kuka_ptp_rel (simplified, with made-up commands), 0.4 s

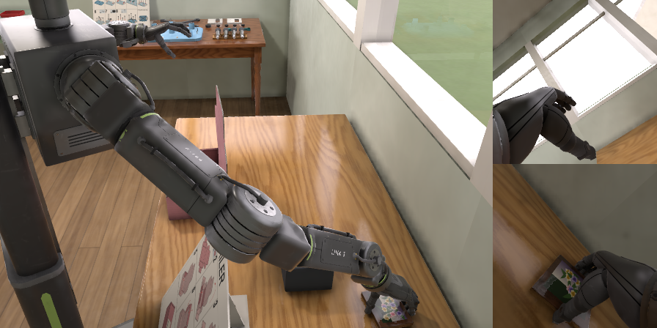R joints 36 58 -67 60 48 -23 44, 521 -510 793, 0 0 -100, 94 -34 0, 72, tips 14 -4 105, 18 80 106, 3 80 105, -11 80 102, -23 77 91. L joints 140 109 -143 100 164 -35 -85, 481 422 1143, 61 -48 -63, -58 27 -77, 73, tips 12 3 105, 18 -82 105, 3 -82 105, -10 -82 102, -23 -82 89. Torso joints 821. Base. Camera -75 -901 1567, 44 72 -53, 85 -52 -1

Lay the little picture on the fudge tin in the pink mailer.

R: PTP_REL {A1 0.69, A2 5.13, A3 1.44, A4 8.38, A5 -0.67, A6 -4.69, A7 2.11}
R: GRIP(56.8)
L: PTP_REL {A1 -0.09, A2 0.08, A3 0.13, A4 0.03, A5 -0.05, A6 -0.05, A7 0.03}
L: GRIP(73.0)
